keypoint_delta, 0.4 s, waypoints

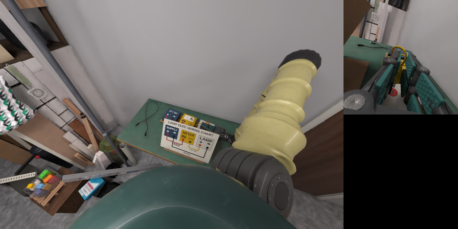R 230 688 487, -85 2 53, 53 -2 85, 12. Base. Head -34 49. Camera 814, 0 75 66, 100 0 0

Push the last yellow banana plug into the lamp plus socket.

R501514500506501511494502491 B500500500 E501500
